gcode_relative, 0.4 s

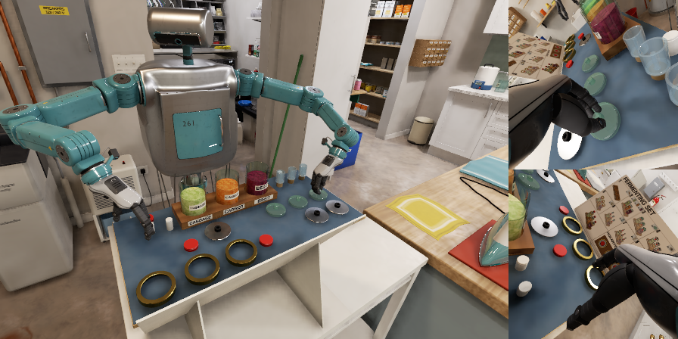R 502 -319 1025, 0 0 -100, 83 56 0, 96, tips 15 -12 123, 21 101 126, 4 106 125. L 508 324 942, 0 0 -100, -25 97 0, 12, tips 16 -32 124, 21 -59 125, 4 -59 125. Base. Camera 1086 -331 1480, -74 46 -49, 51 86 4

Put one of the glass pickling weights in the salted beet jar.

T2 G91 G1 X-12.2 Y-25.2 Z51.0 A0.0 B0.0 C0.6 S0.0
T2 M100 (thumb) 0.0 -4.7 -1.1
T2 M100 (index) 0.2 2.1 -1.0
T2 M100 (middle) -0.2 1.9 -0.4
